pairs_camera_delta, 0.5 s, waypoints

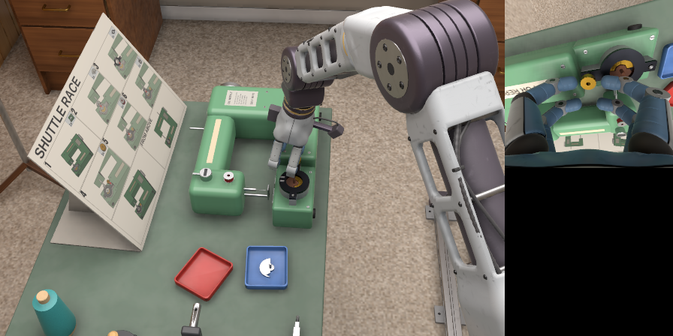R 70 -17 1224, -10 62 78, -29 73 -62, 30, tips 18 -22 130, 18 24 131, -18 19 131, -18 -19 131. Base. Camera 999, -4 -66 -75

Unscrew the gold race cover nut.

position x=+14 y=-11 z=+8 rotation rx=+2.4 ry=+38.1 rz=+44.0 grip=-7 thumb thumb_x=+0 thumb_y=+2 thumb_z=+0 index index_x=+0 index_y=-4 index_z=+0 middle middle_x=+0 middle_y=+0 middle_z=+0 ring ring_x=+0 ring_y=-1 ring_z=+0
